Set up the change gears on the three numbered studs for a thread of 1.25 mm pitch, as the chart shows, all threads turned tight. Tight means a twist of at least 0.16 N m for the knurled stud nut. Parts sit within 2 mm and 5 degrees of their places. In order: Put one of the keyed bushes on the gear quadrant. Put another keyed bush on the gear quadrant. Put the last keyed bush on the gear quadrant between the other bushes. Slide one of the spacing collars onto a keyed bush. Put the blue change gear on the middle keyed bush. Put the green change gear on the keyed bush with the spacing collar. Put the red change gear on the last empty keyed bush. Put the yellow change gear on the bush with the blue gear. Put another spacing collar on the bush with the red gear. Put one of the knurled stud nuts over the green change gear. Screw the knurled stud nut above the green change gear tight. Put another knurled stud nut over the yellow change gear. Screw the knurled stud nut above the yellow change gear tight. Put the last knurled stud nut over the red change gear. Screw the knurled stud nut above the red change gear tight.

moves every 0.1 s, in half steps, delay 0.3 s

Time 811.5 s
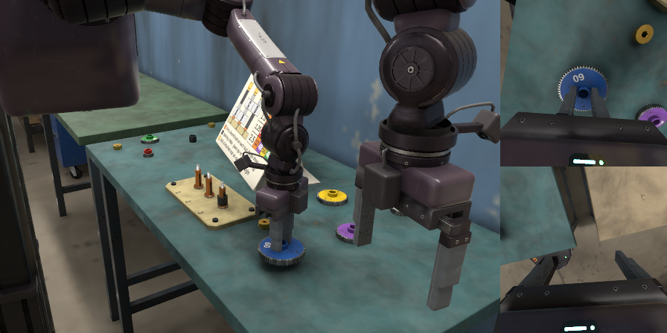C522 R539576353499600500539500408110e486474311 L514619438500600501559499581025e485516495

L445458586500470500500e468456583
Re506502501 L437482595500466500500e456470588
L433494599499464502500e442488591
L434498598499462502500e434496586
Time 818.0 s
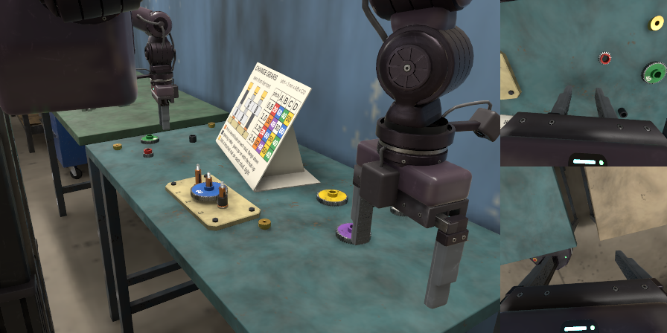C522 R538575353500600500539500408110e486474311 L432604577500600500463500593041e375503544

L439504604502492501500
L447526592502494501500
L455546573502496501500
L473550544
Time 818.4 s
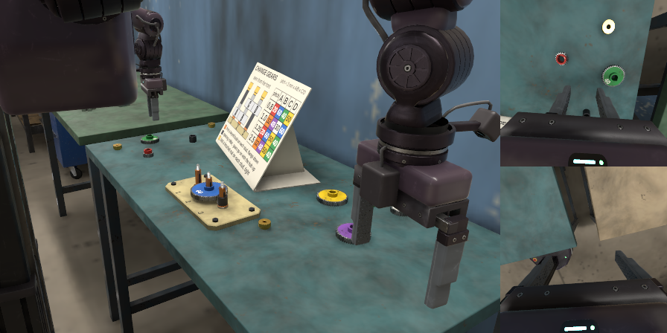C522 R538575353500600500539500408110e486474311 L419604602500600499458501591045e380502547

L491546515
L496528500
hold
L498498496
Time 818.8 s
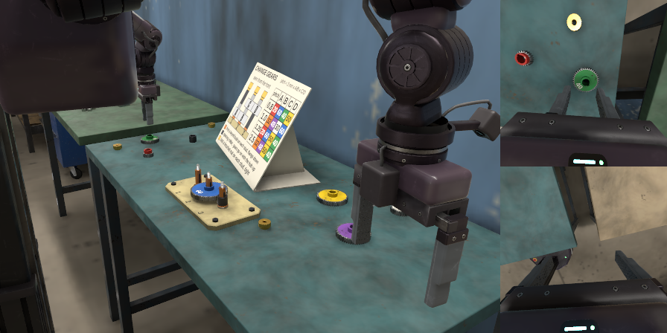C522 R538575353500600500539500408110e486474311 L411614616499600499456500590045e395504552

hold
hold
hold
L502498497
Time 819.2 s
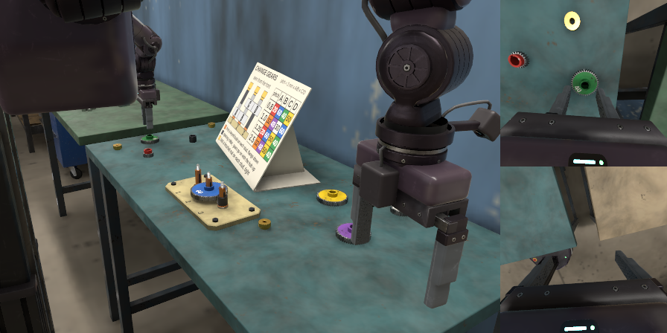C522 R538575353500600500539500408110e486473311 L411616616499600500456500590045e397506552

hold
L500496496
hold
hold
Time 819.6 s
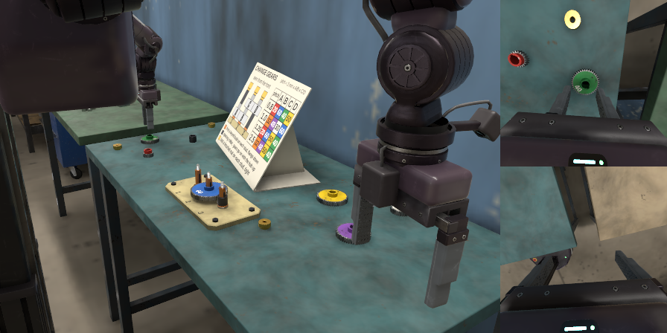C522 R538575353500600500539500408110e486474311 L411616616499600500456500590045e397506552

hold
L498520503
L495542509
L497546505
L498538499
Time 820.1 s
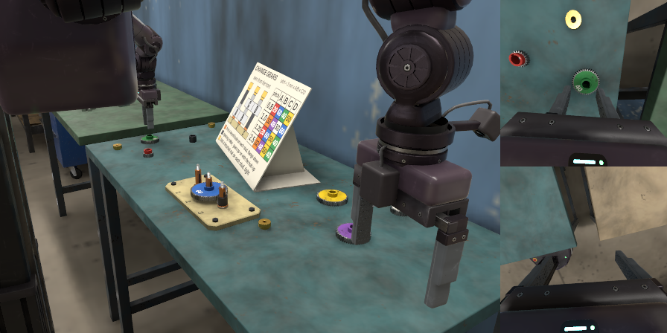C522 R538575353500600500539500408110e486474311 L412616615499600500456500590045e397506552

L499520497
hold
hold
L498496499501500498460
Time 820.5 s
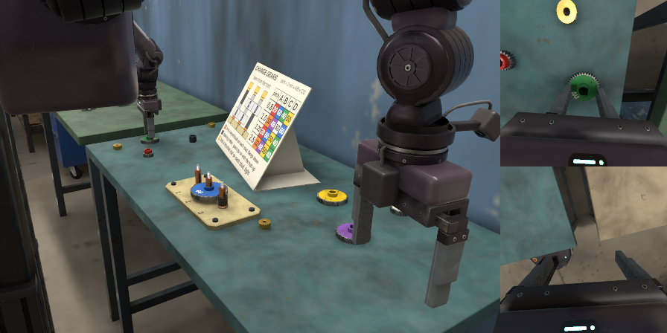C522 R539575353500600500539500408110e486474311 L411626617499600500456500590045e404512553

L498498499501498498460
L498498499500498500460
L499498497
L499498497500502500467
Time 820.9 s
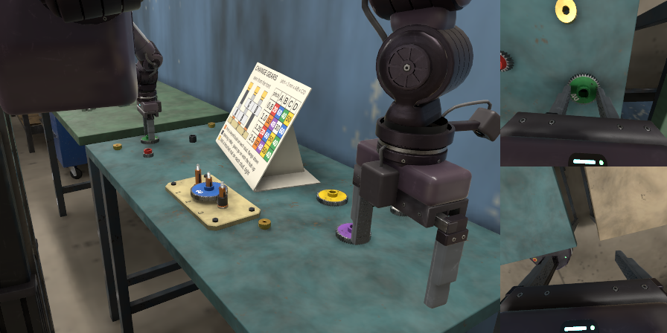C522 R538575353500600500539500408110e486473311 L411626617500600500456500590045e404512553

hold
hold
hold
hold
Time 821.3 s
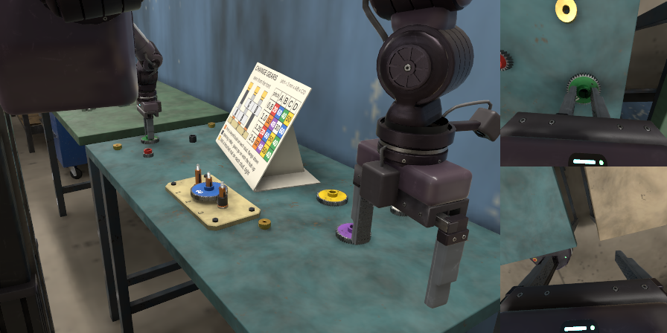C522 R538575353500600500539500408110e486474311 L411626617500600500456500590025e404513553

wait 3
L498498496
hold
hold
L498472496
L498444496
L501414494
L508394484500504500500
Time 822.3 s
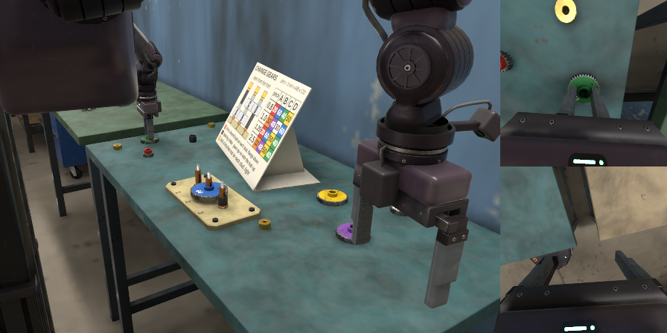C522 R538575353500600500539500408110e486474311 L411626617500600500456500590025e403512553

L523404455500520500500
L539428425498536499500
L552458407500546500500
L558484397500550500500
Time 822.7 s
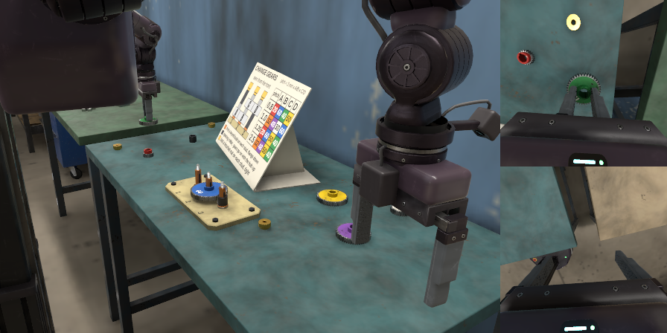C522 R538575353500600500539500408110e486473311 L412607615500600501459499591025e393503552

L562496395498550499500
L560498394498552499500
L558498393500552500500
L557496394500550500500e501502498
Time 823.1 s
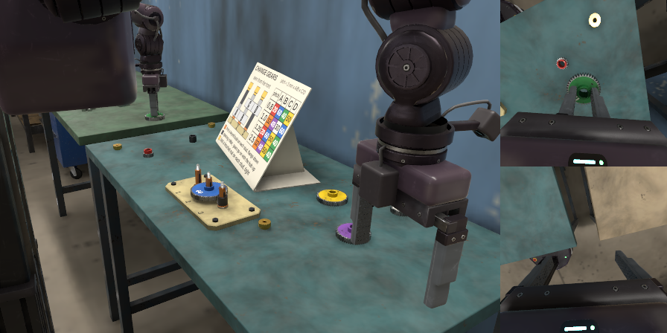C522 R538575353500600500539500408110e486474311 L423600594500600501493499600025e377501545

L557496394498550499500e510504506
L559496395498552499500e520504510
L557498394500552500500
L559498395500550500500
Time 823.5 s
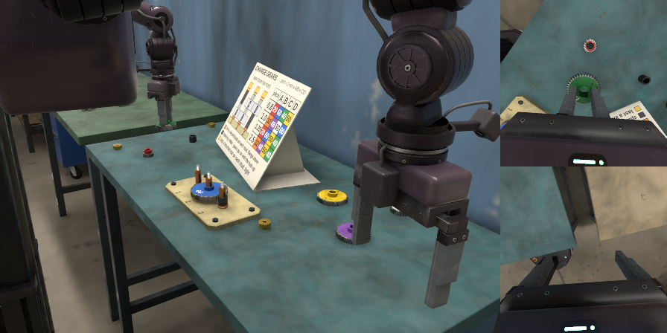C522 R538575353500600500539500408110e486474311 L437600570500600501533499595025e374501544

L557498394497550501500
L556498396498552499500
L558498397500552500500
L557498394500550500500
